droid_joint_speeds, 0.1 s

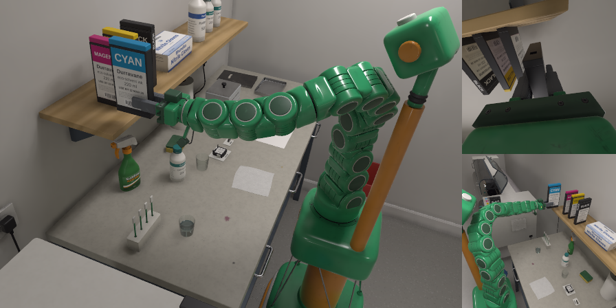R joints -43 3 -14 27 -88 13 125, 620 382 499, 100 0 -1, 0 100 0, 29. Camera 103 1164 1016, 25 -77 -59, -93 -36 8

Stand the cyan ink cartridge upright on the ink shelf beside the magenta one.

[0.39, 0.08, -0.08, -0.07, -0.16, -0.07, 0.22, 1.00]
